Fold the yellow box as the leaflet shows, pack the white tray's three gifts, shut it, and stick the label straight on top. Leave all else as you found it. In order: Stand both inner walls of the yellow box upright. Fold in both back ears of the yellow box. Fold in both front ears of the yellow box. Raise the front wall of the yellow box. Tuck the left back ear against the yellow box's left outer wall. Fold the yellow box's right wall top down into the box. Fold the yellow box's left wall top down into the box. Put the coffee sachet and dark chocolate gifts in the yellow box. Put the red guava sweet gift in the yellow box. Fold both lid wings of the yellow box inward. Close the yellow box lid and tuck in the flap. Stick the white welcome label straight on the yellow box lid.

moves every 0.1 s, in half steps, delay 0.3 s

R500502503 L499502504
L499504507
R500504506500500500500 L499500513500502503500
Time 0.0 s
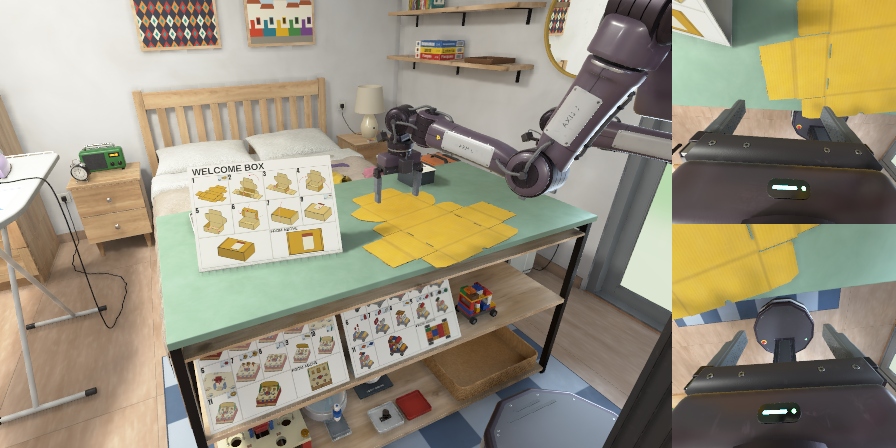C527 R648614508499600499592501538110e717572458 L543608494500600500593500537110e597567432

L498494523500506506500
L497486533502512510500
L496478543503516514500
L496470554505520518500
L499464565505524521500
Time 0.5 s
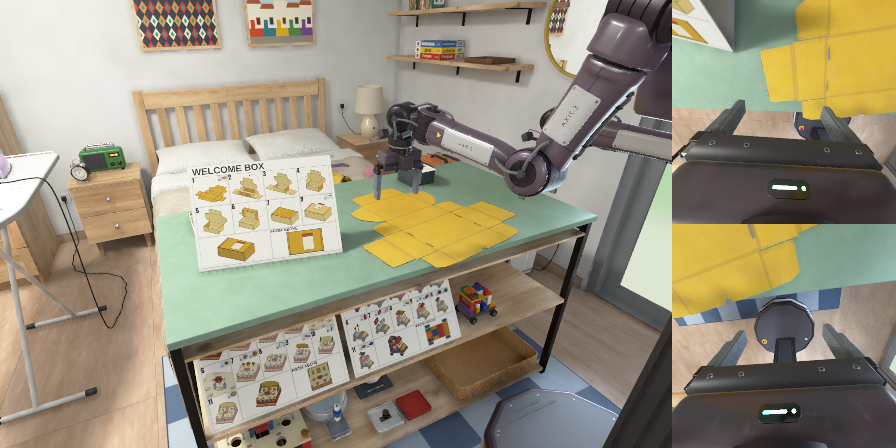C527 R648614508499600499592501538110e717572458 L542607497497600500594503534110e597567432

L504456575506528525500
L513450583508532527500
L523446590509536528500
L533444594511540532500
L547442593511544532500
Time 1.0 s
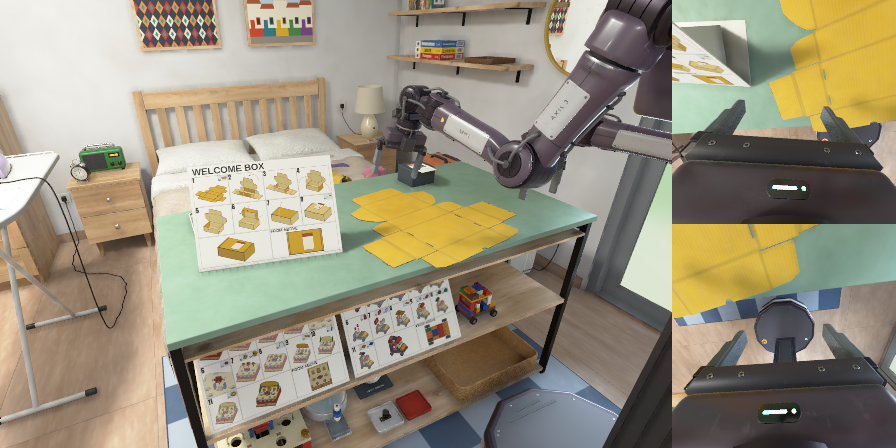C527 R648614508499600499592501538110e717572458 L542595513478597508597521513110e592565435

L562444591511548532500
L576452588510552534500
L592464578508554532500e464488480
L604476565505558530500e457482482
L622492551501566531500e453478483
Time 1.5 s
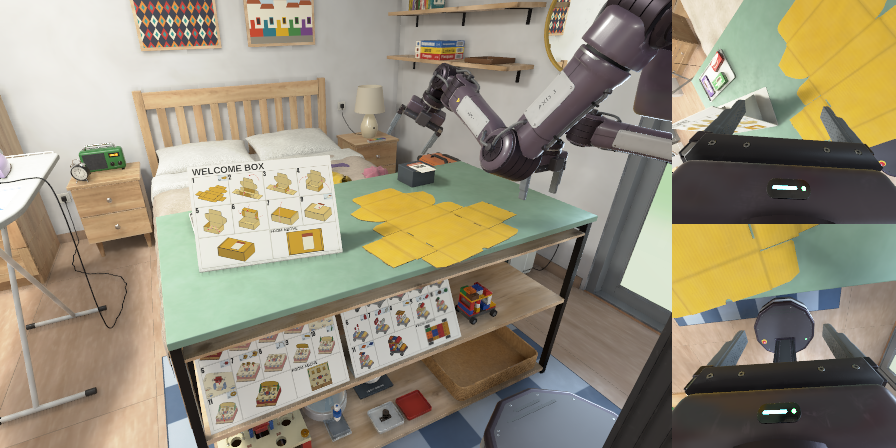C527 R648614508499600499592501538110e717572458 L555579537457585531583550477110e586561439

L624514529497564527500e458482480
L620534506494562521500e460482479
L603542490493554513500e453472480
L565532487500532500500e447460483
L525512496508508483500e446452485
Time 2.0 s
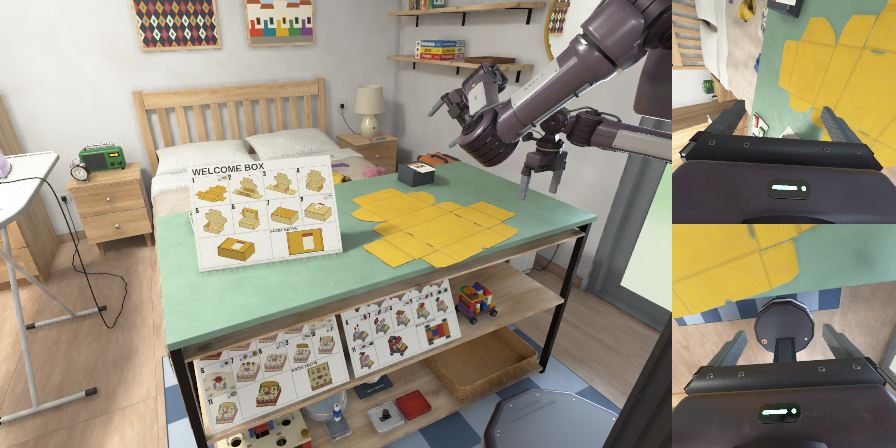C527 R648614508499600499592501538110e717572458 L585575548460572557543569442110e575553441

L503496506513492468500e449448485
L495490509512484461500e450446486
L499494504507484460500e454444487
L505504494500484459500e459440489
L509514481492484459500e461436488
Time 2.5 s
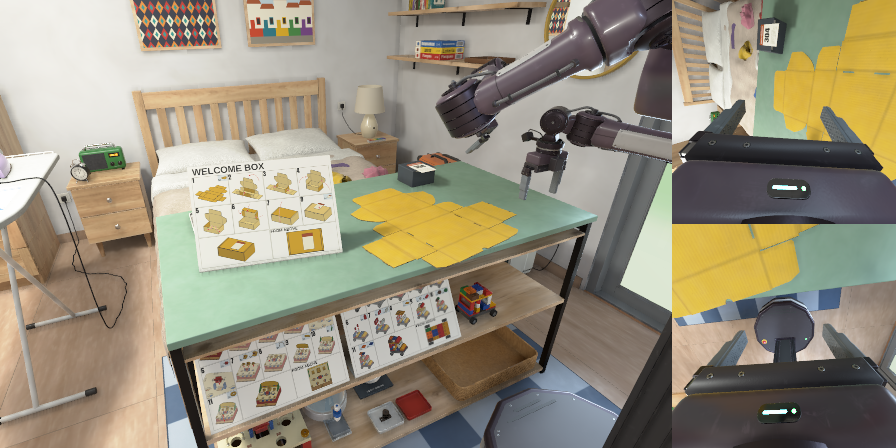C527 R648614508499600499592501538110e717572458 L596577546476571567541570441110e562539443

L505520469485482461500e466434487
L496526461479476464500e467434485
L484526455476472467500e470436480
L479524450474468470500e470434477
L473522444472464471500e474438473
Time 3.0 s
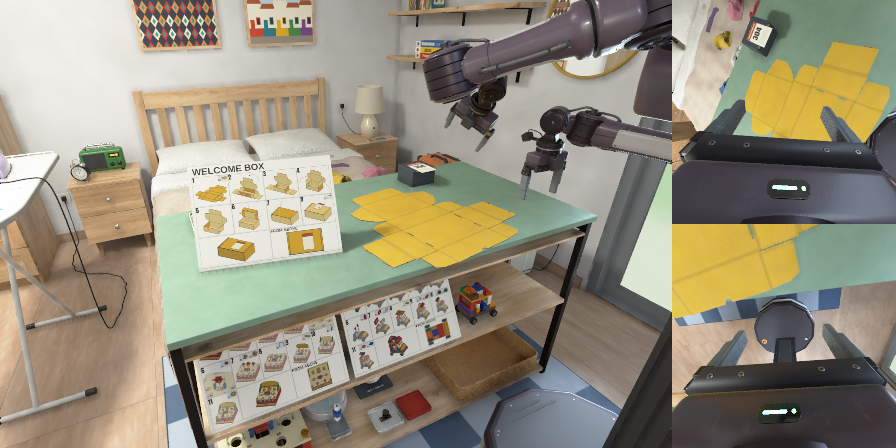C527 R648614508499600499592501538110e717572458 L597579540493579560572546448110e553523444

L467518442472460474500e476444467
L467514442471460478500e478448465
L467510442471458481500e482450467
L467506444473456482500e480454460
L469504446475458485500e482458455
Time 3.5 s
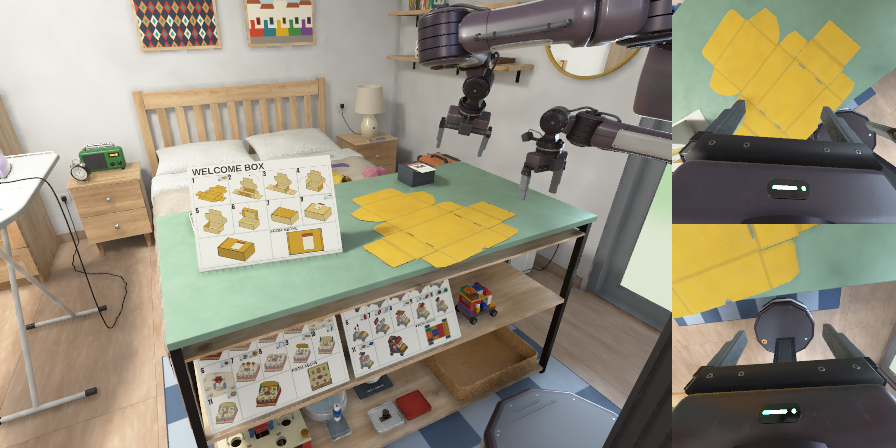C527 R648614508499600499592501538110e717572458 L590584524500592539595512470110e548508443

Re531500485 L473502450476460488500e485462458
Re528500485 L476502455477462489500e486466459
L479500461480466492500e487472458
L483498465484470493500e489472456
L486498471486474495500e489480456
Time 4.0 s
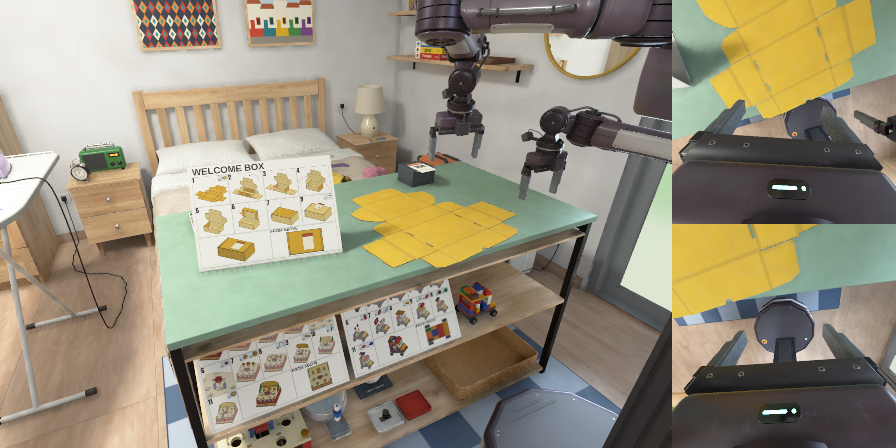C527 R648614508499600499592501538110e717572458 L581584507503599517599495509110e546498439

L489500476487480496500e490484461
L491502483490484496500e489486456
L494500495494490497500e490490461
L499502499496496499500e490494464
hold
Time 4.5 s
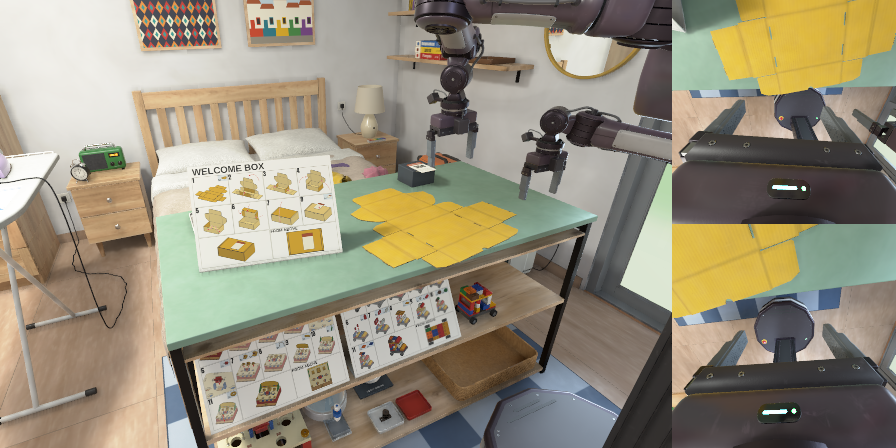C527 R648614508499600499592501538110e717572457 L577583497506600505594493534110e545493437

hold
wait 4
L499506507
L499506510
hold
L500504506
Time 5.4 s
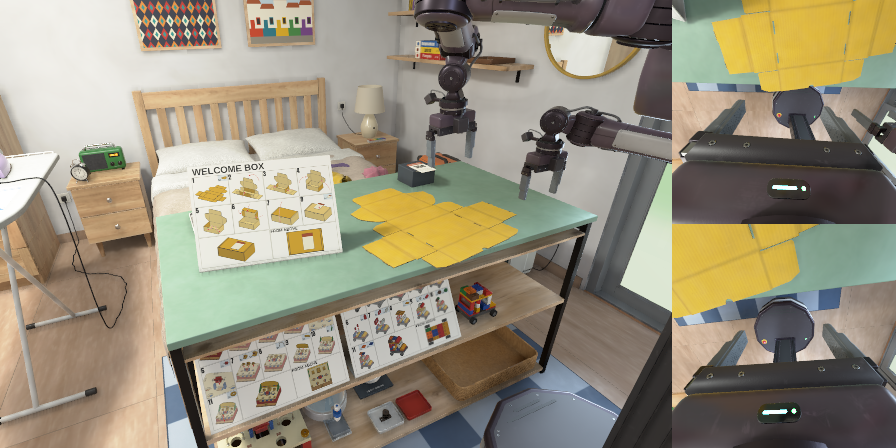C527 R648614508499600499592501538110e717572457 L577583496507600503592493538110e545492436

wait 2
R499504507
R495500514504500501500
R485494525510498504500
R474488533516496507500
R465482541520494508500
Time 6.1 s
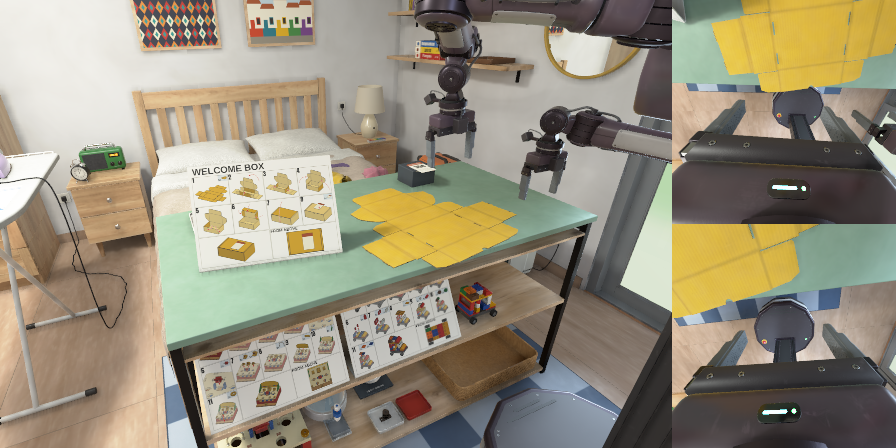C527 R648614508499600499592501538110e717572458 L577583497507600503592493538110e545492437

R458474548524492512500
R448464553529490516500
R438456554532488519500
R434452553533486520500
R431448547533482523500
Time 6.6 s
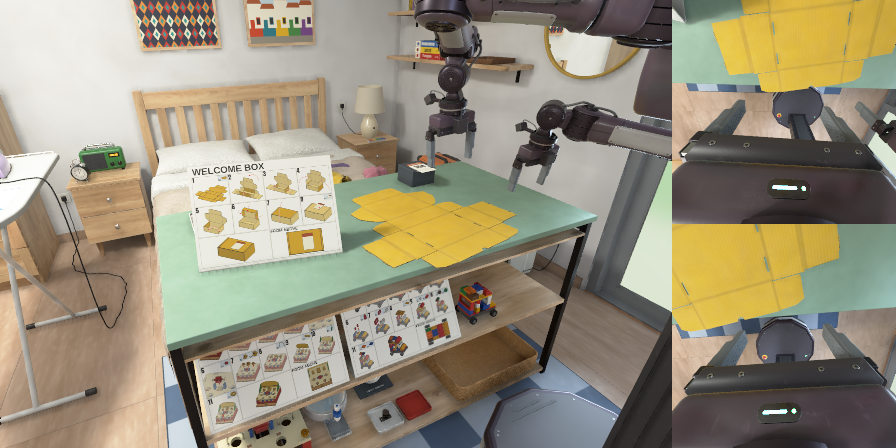C527 R640609516492599515590501543110e718571465 L577583497507600503592493538110e545492437

R428444539532480524500e537476581
R430442531530478523500e537466595
R439448525528474523500e538458594
R447458513521470522500e540452586
R459466506516470518500e538442588
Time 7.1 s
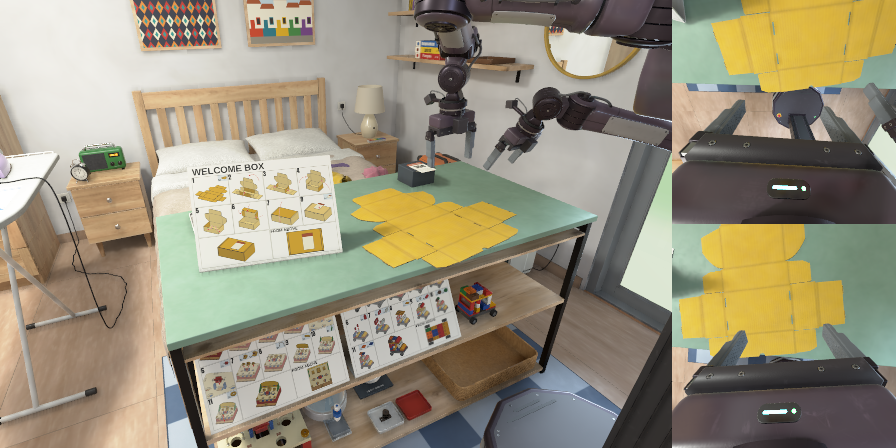C527 R621594527469586541583503556110e720568482 L577583497507600503592493538110e545492437

R473478502510470512500e539432584
R492494500504470507500e541428577
R511508502500474500500e542422569
R533518509493478493500e542420561
R553524517487482488500e544416552
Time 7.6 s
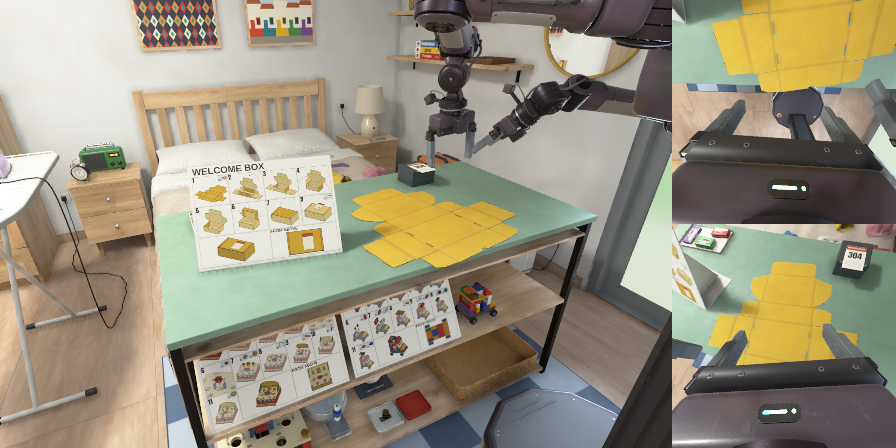C527 R608583530444570544564503577110e725553506 L577583497507600503592493538110e545492437

R573530525484490482500e548414542
R589530531482498478500e548412534
R603528536479506475500e550412525
R613522540476512472500e553416517
R619514540475518474500e551418507
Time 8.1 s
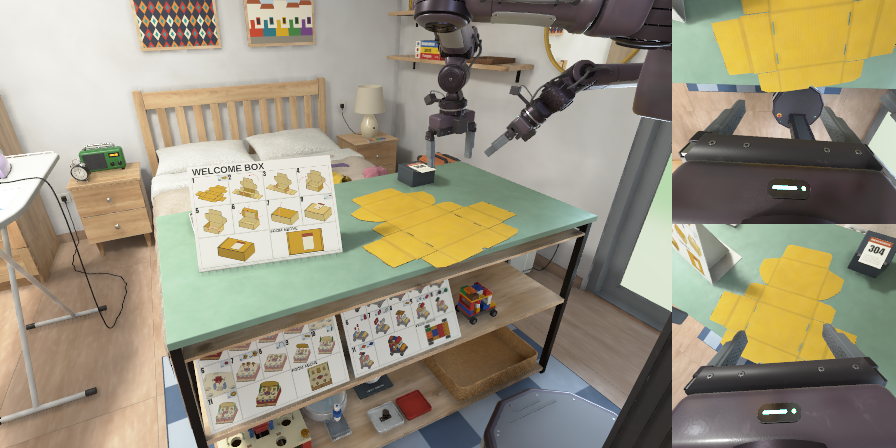C527 R619586532442576529550505587110e734531523 L577583497507600503592493538110e545492437

R620508536475524474500e554420501
R618500532475528474500e552430494
R613494526477530475500e552438488
R604490521479530478500e555446483
R595486515482530481500e555450480
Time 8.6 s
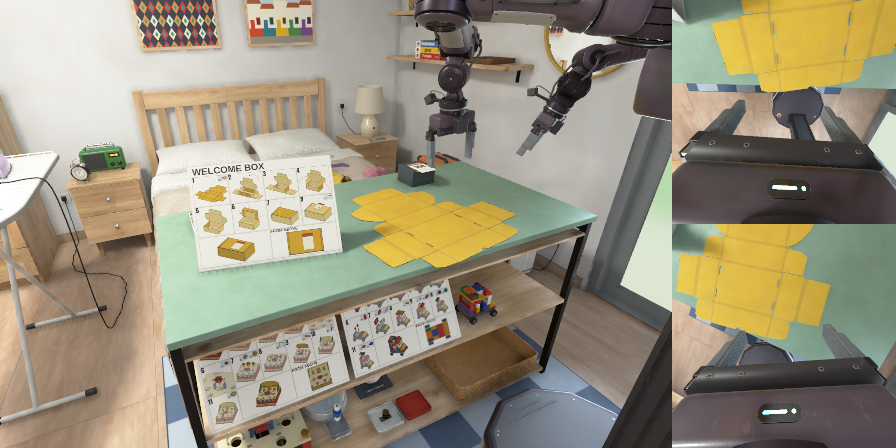C527 R651590541465592516562510578110e744510527 L577583497507600503592493538110e545492437

R584486510482530484500e550454479 Le492498468
R569486505484528485500e549462477
R557488504487524488500e540470477
R545492501490518490500e542478476
R533492503493514493500e542482476
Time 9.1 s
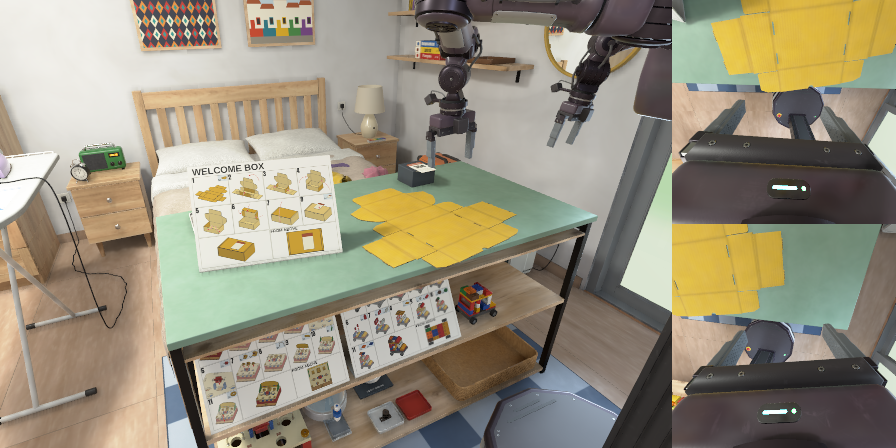C527 R679586544485599505583510554110e753497525 L577583497507600503592493538110e545492437

R521496501494510495500e536488479
R509500503e535490480
R502504504499502499500 Le492490468
R499504504
hold
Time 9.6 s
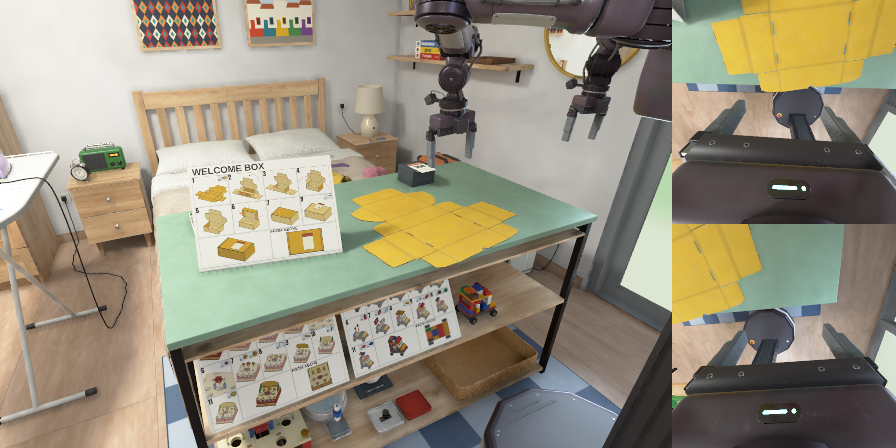C527 R691583543493600498592507539110e756492523 L577583497507600503592493538110e545493436

hold
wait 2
R499506507
R497506509
hold
hold
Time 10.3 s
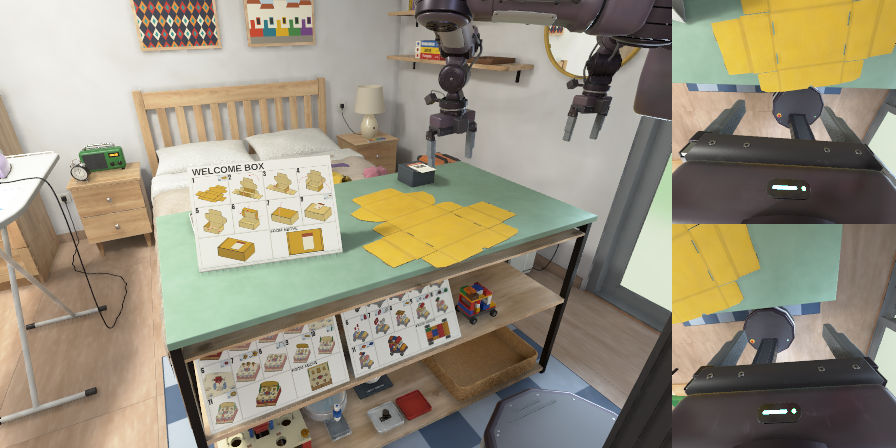C527 R691583543494600498592507538110e756491523 L577583497507600503592493538110e545492437

hold
B502501502
B510504510
B521509521
B531513530
R486508512 B538516536
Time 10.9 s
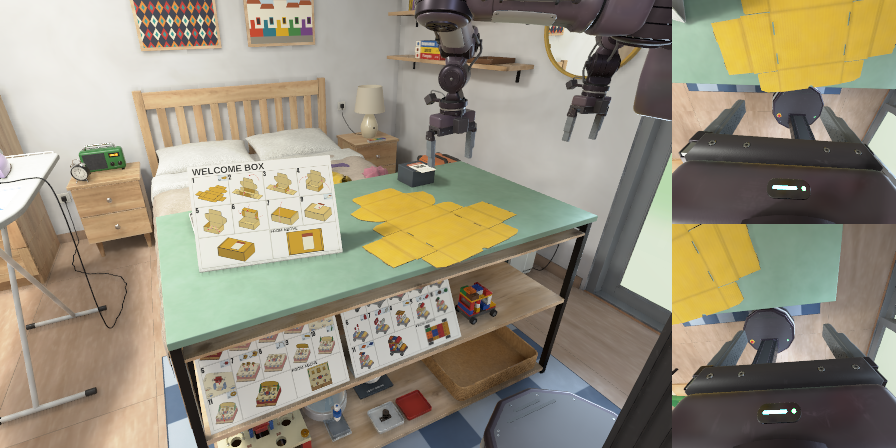C527 R691583544494600498592507538110e755492524 L577583497506600503592493538110e545492437

B541518540
B540517539
B534515533
B525511525
B513506514
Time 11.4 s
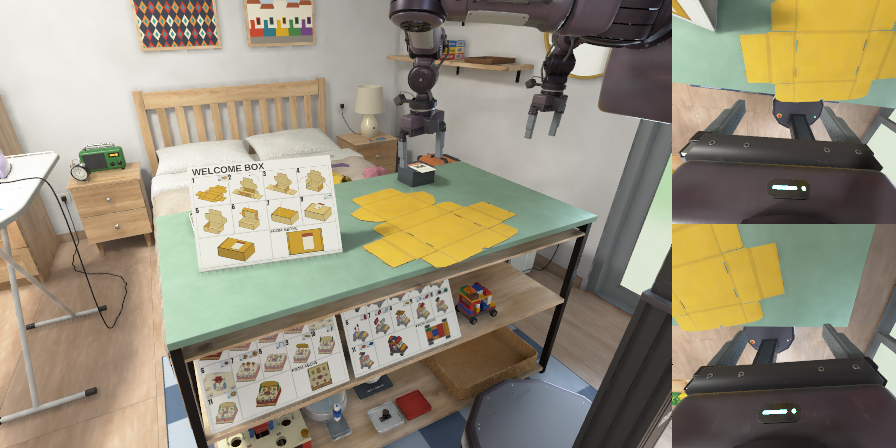C527 R662584559494600497587507549110e728492545 L554584499506600503587493548110e530492435

hold
R507504504499500501500
L503502506
hold
hold
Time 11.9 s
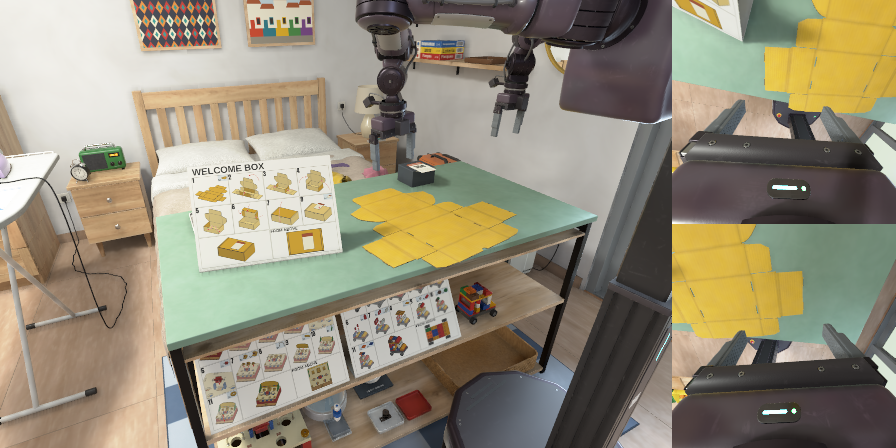C527 R642583565495600497583506555110e711492557 L539583496506600504583492555110e520492430

hold
hold
hold
hold
hold
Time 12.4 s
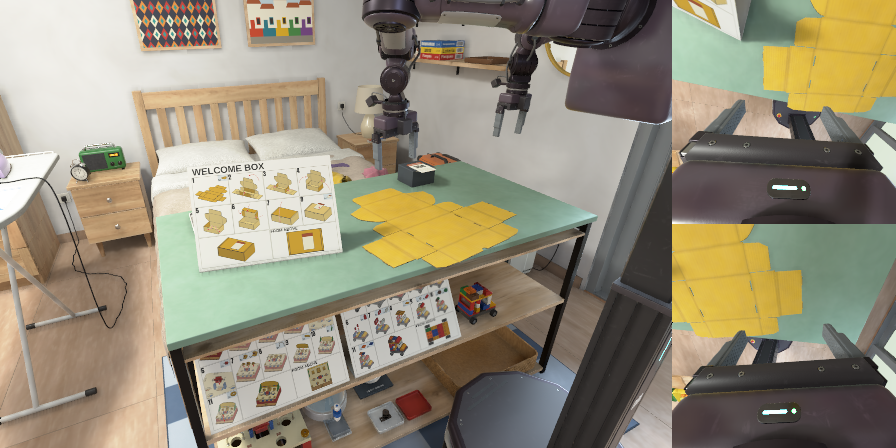C527 R643583565494600496583507555110e710492557 L540583497506600504583493555110e521492431

R496506504 L497506506
R495514506e532506489 L496516507e497506465
R496526504e535518489 L496528504e499518463
R497538503e536530488 L497536503e496532463
R499546504e535536489 L497544503e496536463
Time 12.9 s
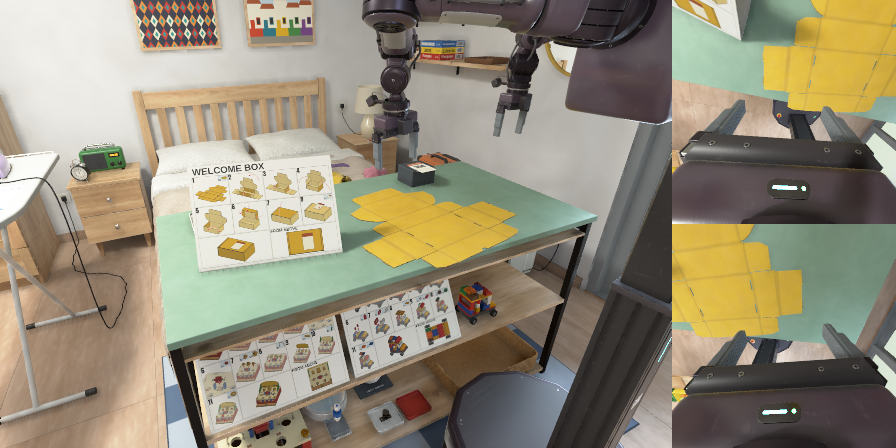C527 R643583565494600496583507555110e710492557 L540583496506600504583493555110e520492431

R499554504e532538489 L497554503e497536465
R499552504e532540489 L497552503e499538466
R499548504e535540489 L497548506e497540465
R499550504e535540489 L497550503e497542465
R497548503e532540489 L497548503e497540465
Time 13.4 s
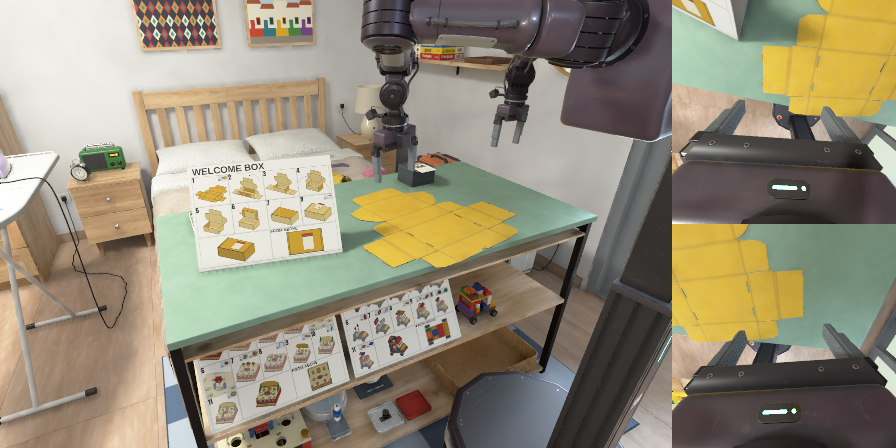C527 R643593565494600496583507555110e710501557 L540594496506600504583493555110e520502431

R497548503e532540489 L497548503e497540465
R497548503e532540489 L497546503e497540465
R499548504e532540489 L497548503e499540466
R499548504e532540489 L499548504e498538468
R499546504e532538489 L499546504e498538468
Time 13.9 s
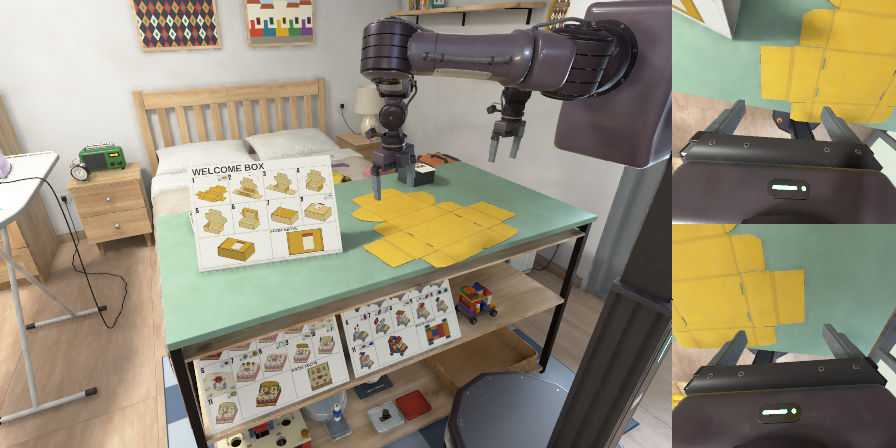C527 R643606565494600496583507555110e710514557 L540606497506600504583493555110e520514431

R497548503e532540489 L497548503e498540468
R497548503e532540489 L497548503e499540466
R499544504e532538489 L497544503e499538466
R499534504e534532488 L497534503e497534465
R497522503e532520489 L497522503e496520463
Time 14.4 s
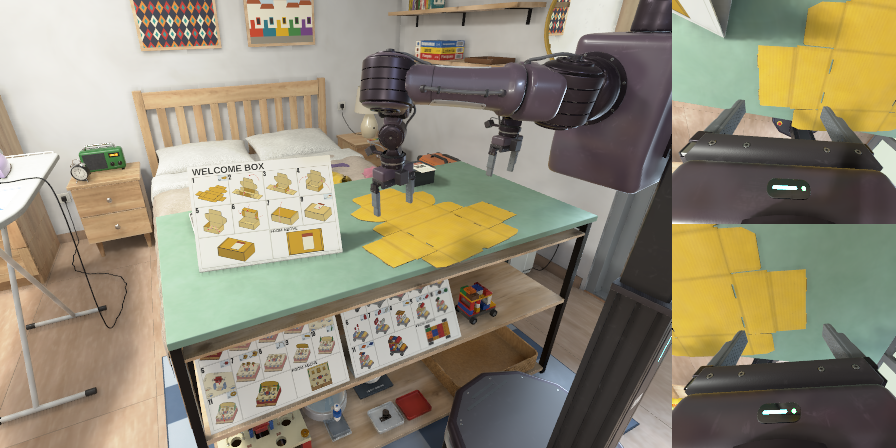C527 R643618565494600496583507555110e711526557 L540618497506600504583493555110e520526431

hold
hold
hold
hold
R499510504 L497510503
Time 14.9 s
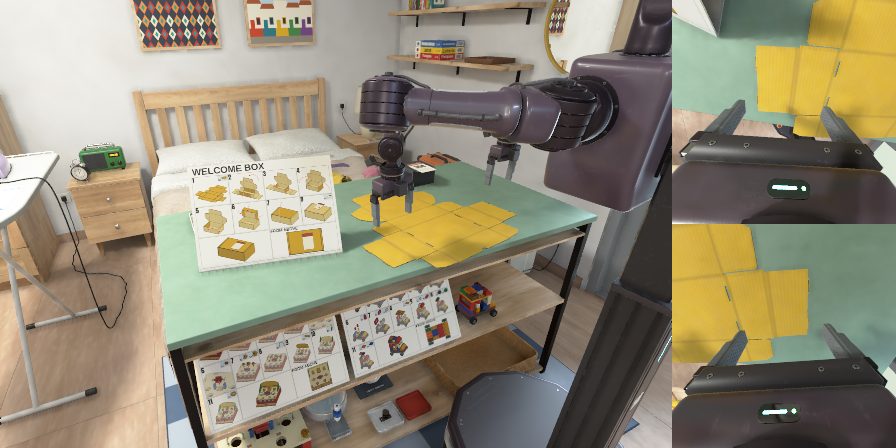C527 R642625565494600496583507555110e711534557 L540625497506600504583493555110e520534430

R499528504 L496530504
R496552504 L494552503
R492572506 L493570504
R493582507500498500500 L492582503500498500500
R495578506e503520500 L493580502499498501500
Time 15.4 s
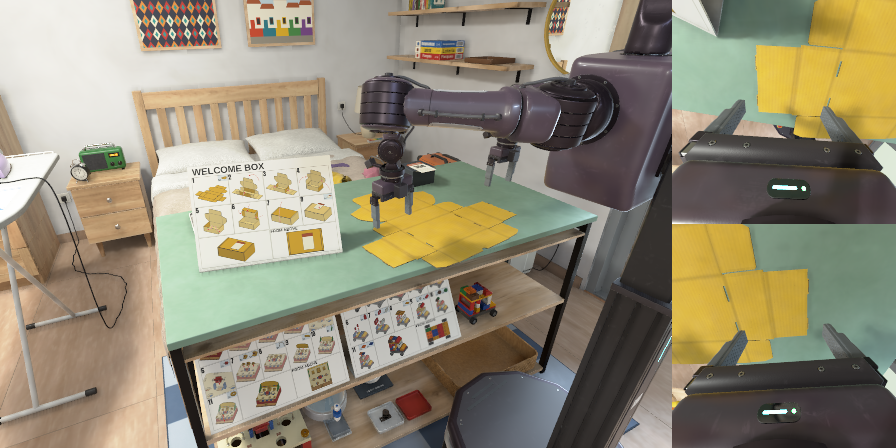C527 R643627565494600496583507555110e711535557 L540628497506600504583493555110e520535431

R496568504501500499500e504514498 L497568503
R497552503 L497552503
R500540503 L497540503e498502487
R499528504 L499528501499500501500
R499522501 L499520504
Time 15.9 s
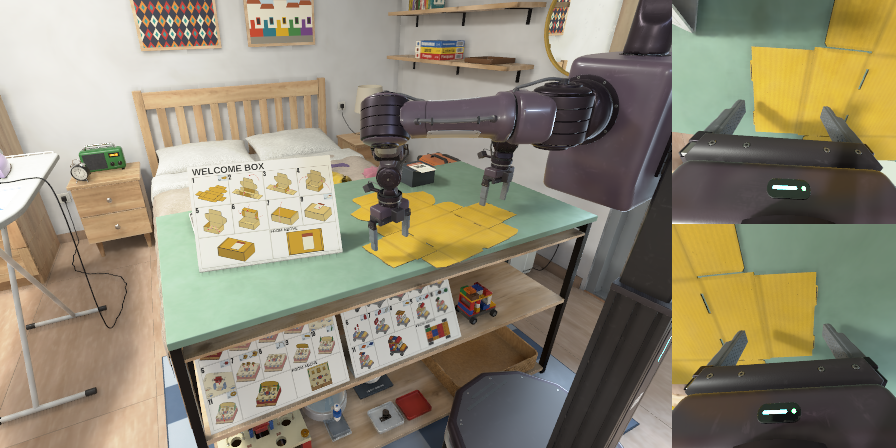C527 R641646566495600496583506556110e704542559 L539647497505600503583494556110e521544436

R497518503 L499518501
R497516503 L499516501
L497512503
hold
R499510501499500499500
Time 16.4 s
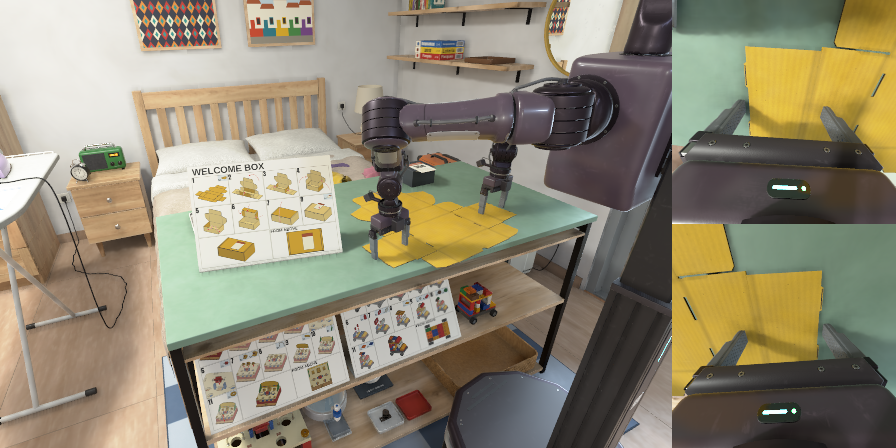C527 R641653565495600497583506556110e702546559 L539653497505600503583495556110e522546439

hold
hold
R494508500 L503512506
R490508496 L506510508
R486508492 L512510511
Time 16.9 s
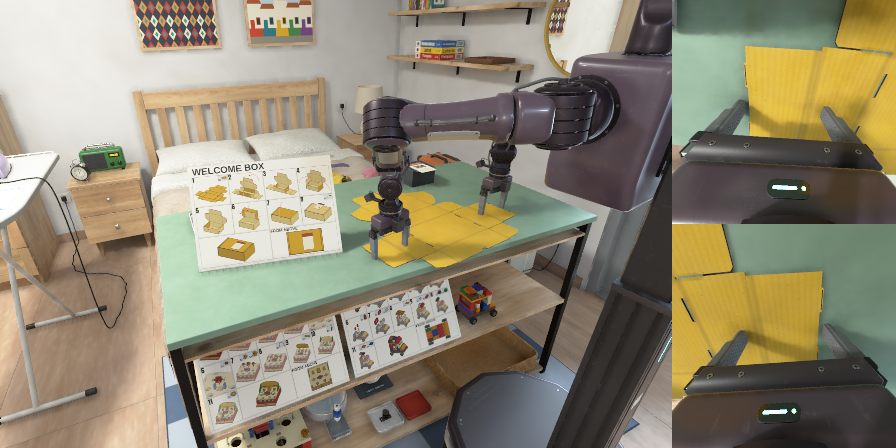C527 R641653565496600498583505556110e701546559 L539653497503600502583496556110e522546439

R484508493 L513510512
R487506496 L513508512
L512508511
R489504498 L512506511
R489502498 L512504511
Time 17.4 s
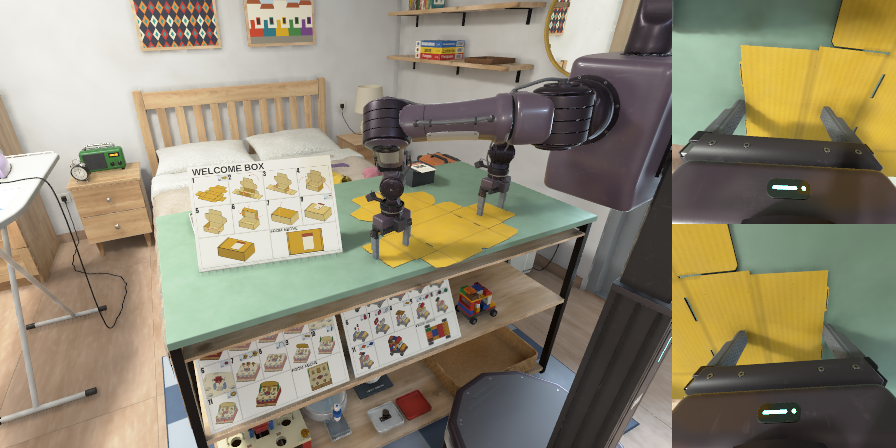C527 R640654564497600498583504556110e700546559 L540653498502600502583497556110e522546441

hold
hold
R489498498 L509498511
R490492499 L509492511
R489484498 L509486511
R487478496 L509480511
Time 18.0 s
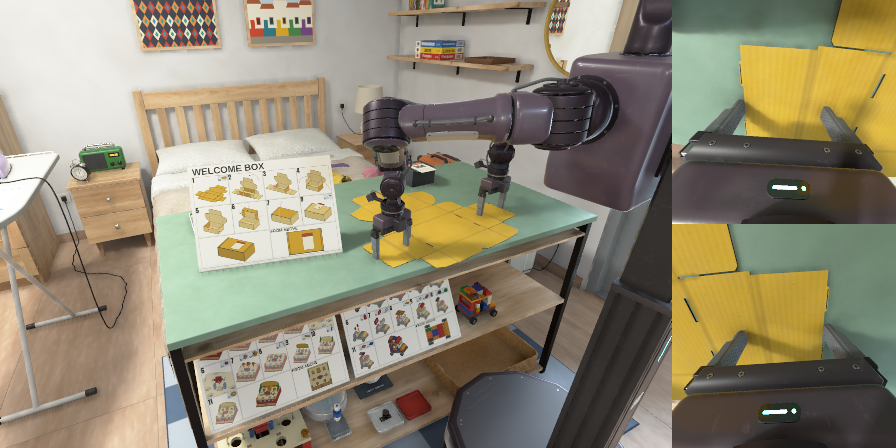C527 R640654564497600498583504556110e700546559 L541653498502600501583497556110e522546441

R486474495 L510474512
R483472495 L512472514
R483472495 L513472515
R486478495e528474496 L512478514
R499506504e534484493 L496504504
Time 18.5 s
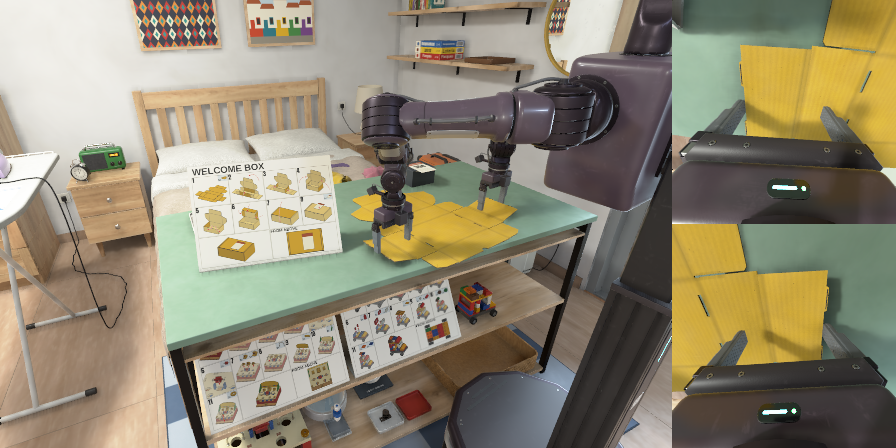C527 R639647564497600498583504556110e701544559 L541647498503600502583496556110e522544439

R512536514 L481534494
R518550516 L478550491
R516548515 L481548494
R506534508 L491534497e495496473
R496520502 L503520503
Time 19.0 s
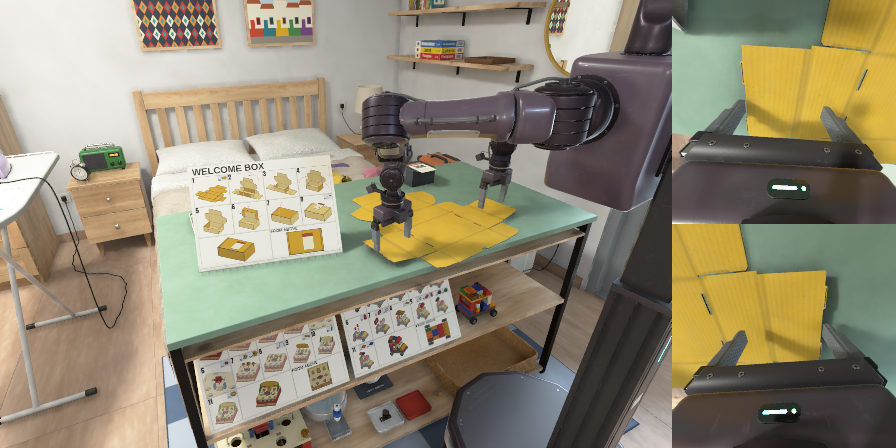C527 R640648565496600497583505556110e702543559 L540648498504600503583495556110e522544438

R487508496 L509508511
R481504494 L515506517
R478504506499500501500 L502504524503500497500
R472502521 L488502530
R467502527 L483504536
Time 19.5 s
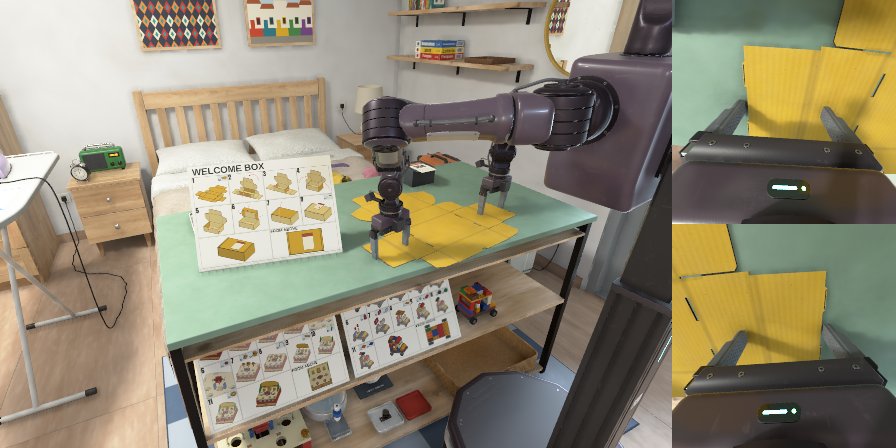C527 R640653564495600497583506556110e701546559 L540653498504600503583495556110e522546439

R467502527 L481504537
R467504524e499486501 L480504539503502497500
R468502522 L483504533
R474498514 L490498526
R483492503 L501490517
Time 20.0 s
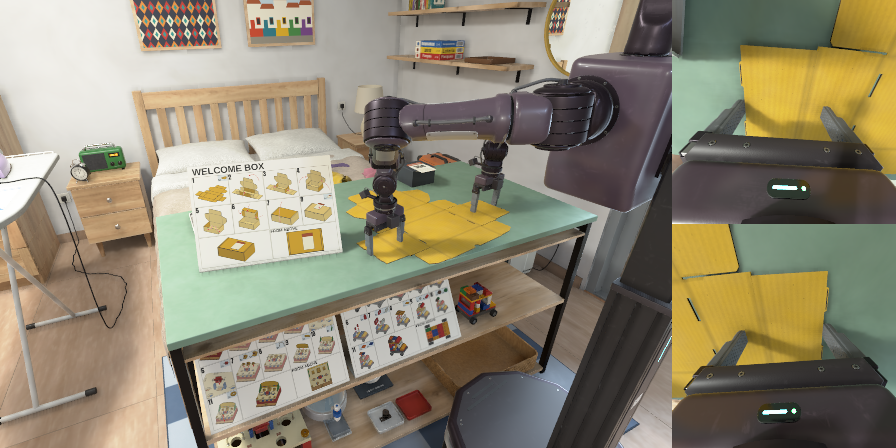C527 R635653570496600497583505555110e696547560 L536653504504600503583495556110e523546443

R486476498 L506476514
R483462495 L512462514
R478450491 L518450519
R473444488 L523442522e489460471
R471434487496500504500 L525434523503500494500
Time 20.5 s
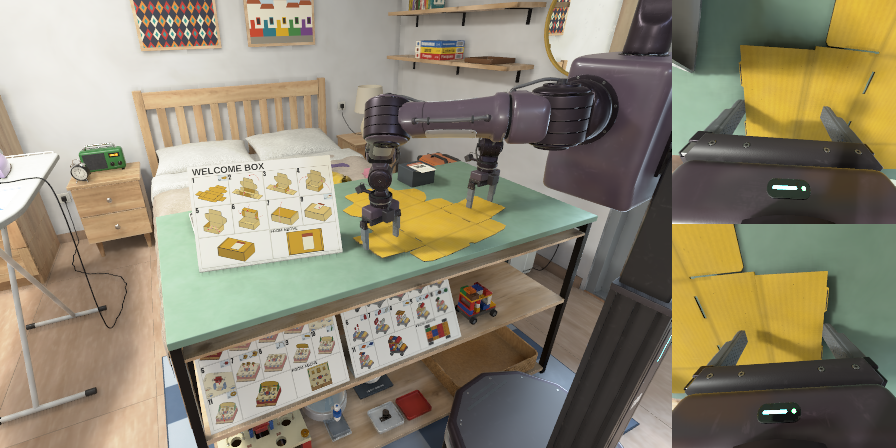C527 R632649573496600497583505555110e693545560 L534649507504600503583495556110e524545446

R464428480493500507500 L531430526504500493500
R455428475493500510500e527460495 L539430531505500491500
R447434469492500512500 L548432537505500489500
R442444465490500510500 L554442542507500487500e497472483
R439454465490500510500 L555454546507500487500e497474489
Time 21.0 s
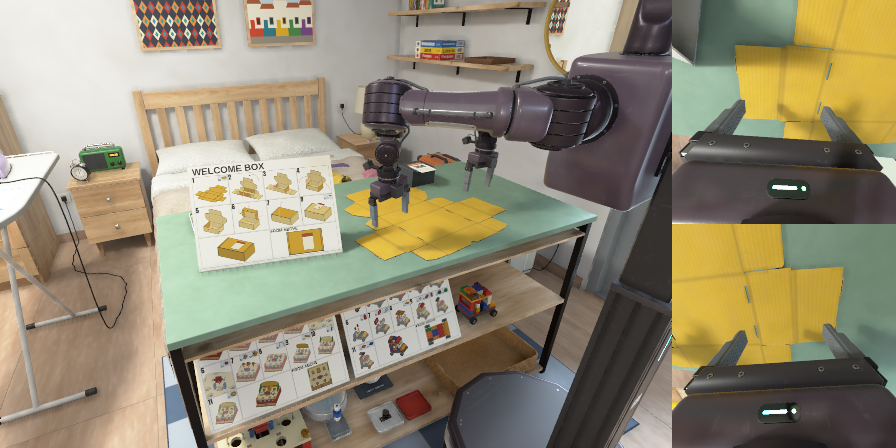C527 R624630567491599494582511556110e694538560 L542630512509599506583489555110e523538444

R439466465492500509500 L555466544505500489500
R450476472495500506500 L545476537504500493500
R496504502500500500500 L499504504500500500500
R542528534504500493500 L451528473496500507500
R565548547507500490500 L432548458493500510500
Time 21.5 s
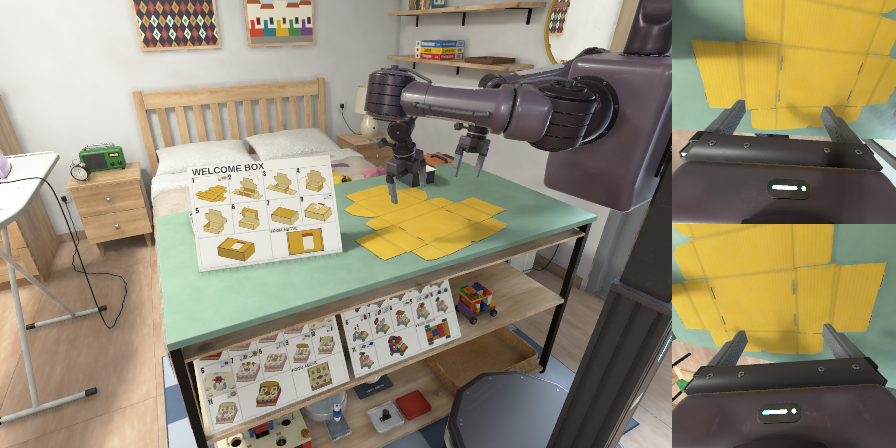C527 R609616557481597487581522554110e690533560 L557616522519597512581478554110e524533448

R564560549508500488500 L432560458490500510500
R559572545507500487500e541504497 L437572462490500510500e490506464
R552570544507500490500 L441570467492500512500
R546540538505500491500 L447540469495500509500
R536502534503500494500 L454502479496500504500
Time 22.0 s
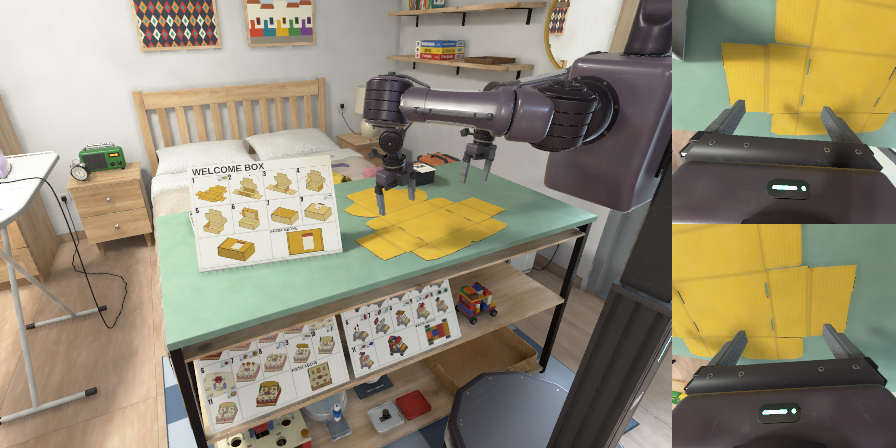C527 R622626565489599493582514555110e694536560 L544626514511599507582486555110e523536445

R498466537 L468466514
R457450537501500499500 L482450554499500501500
R419466537 L496466589
R396494534 L505494609e525482564
R391510532 L511510614
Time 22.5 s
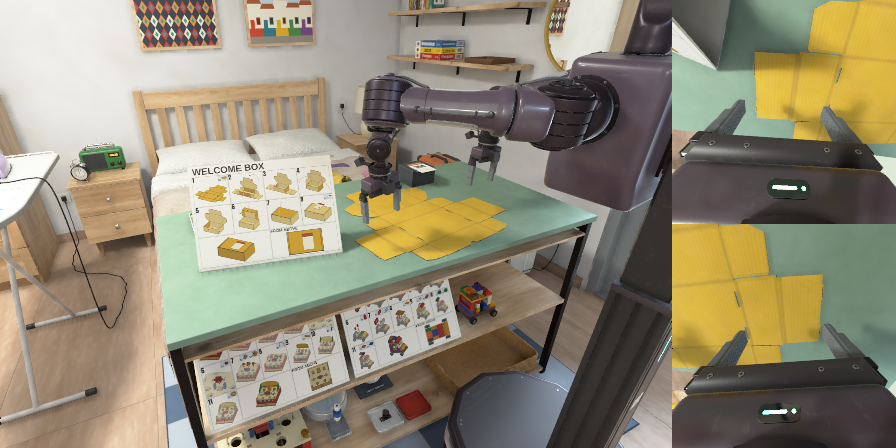C527 R629627575493600496583508556110e696536560 L533627511506600504583492555110e522536443

R396520529e416500484 L512520607
R427554519e446514488 L508554573
R462586511e480532495 L504586539
R483590509e504530498 L499590518
R492574509 L498574511
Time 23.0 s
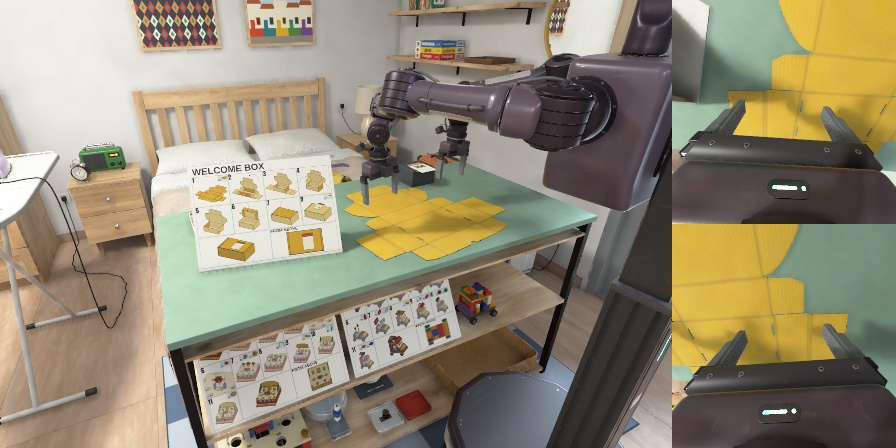C527 R602627582494600496583507556110e669536558 L536627538506600504583493555110e535536468

R496546507 L495546506
hold
hold
hold
R524492512 L491490483499500501500
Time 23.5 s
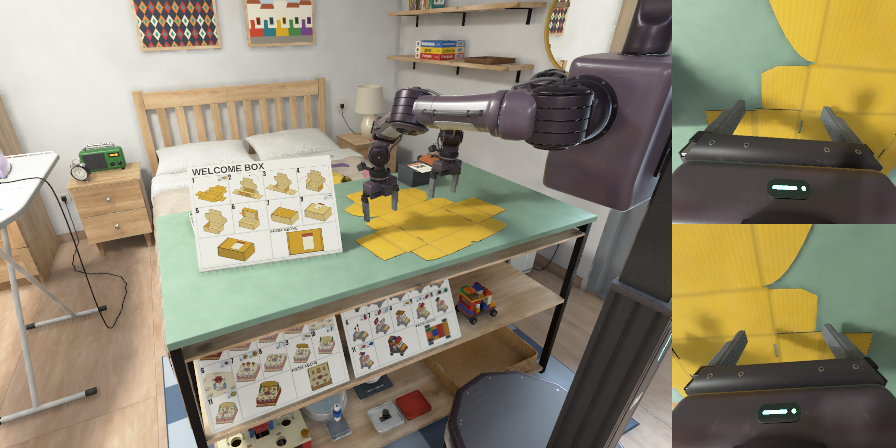C527 R600644583494600496583507556110e659547554 L537644541506600504583493555110e541547475

R554480515500500497500 L485476458
R578480507 L484480433499498501500
R592492493 L489496413
R597506484 L490510406e438478385
R594520476 L493520411e453482390
